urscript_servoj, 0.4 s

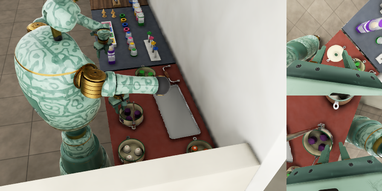R joints 77 28 -123 125 -150 81 -1, 246 -117 937, 1 -1 -100, -100 6 -1, 30. L joints 84 49 -104 107 -138 100 -57, 417 281 1031, 0 21 -98, 100 4 1, 54. Torso joints 484. Base. Camera -376 -987 2134, 48 52 -71, 74 -67 2
servoj([1.3367, 0.4874, -2.1554, 2.1812, -2.6265, 1.4102, -0.0127]) # right
rq_move(185) # right
servoj([1.4606, 0.8583, -1.8074, 1.8591, -2.4090, 1.7475, -1.0000]) # left
rq_move(130) # left
set_torso([0.484])
set_base([0.000, 0.000, 0.0000])

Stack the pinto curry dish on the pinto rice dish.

servoj([1.5523, 0.6529, -2.1208, 2.3936, -2.4745, 1.5503, -0.0597]) # right
servoj([1.4613, 0.8567, -1.8076, 1.8603, -2.4098, 1.7494, -0.9982]) # left
set_base([0.000, 0.000, 0.0001])
